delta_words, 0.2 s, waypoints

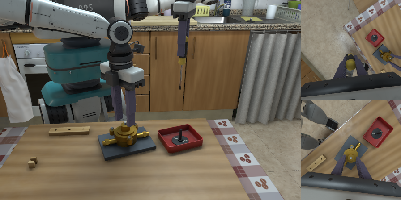R -75 378 630, 2 100 1, 74 -1 -67, 42. L 114 233 852, 0 100 0, -35 0 -94, 28. Base. Camera 484, 0 45 89, 100 0 0

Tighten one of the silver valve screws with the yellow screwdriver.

R left 11 up 11 near 4 tipaway 5 cw 4 tipright 6 open 34 L left 4 near 4 close 28 B500500500
